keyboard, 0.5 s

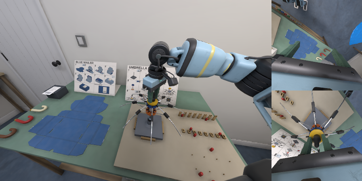R 84 289 337, 0 100 0, -72 0 -69, 33. L -513 65 78, 0 100 0, -98 0 -21, 110. Base. Head -12 36. Camera 1357, 0 59 81, 100 0 0

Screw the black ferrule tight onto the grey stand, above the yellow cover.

R> r1 q14 x33
